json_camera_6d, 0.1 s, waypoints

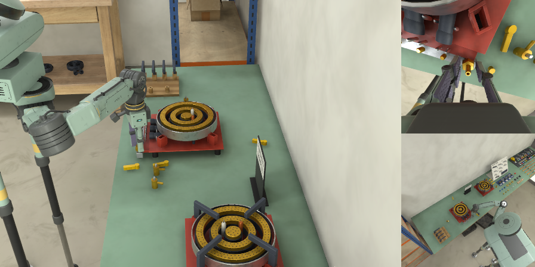R -214 36 1667, 1 83 56, 37 51 -78, 33. Base. Camera 1005, -1 -83 -56
{"arm": {"position": [-0.214, 0.036, 1.667], "rotation": [0.930, -0.214, 0.297, 0.366, 0.513, -0.776], "gripper": 0.033}, "base": [0.000, 0.000, 0.000]}

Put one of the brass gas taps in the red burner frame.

{"arm": {"position": [-0.212, -0.004, 1.645], "rotation": [0.928, -0.218, 0.303, 0.373, 0.512, -0.774], "gripper": 0.033}, "base": [0.000, -0.001, 0.000]}
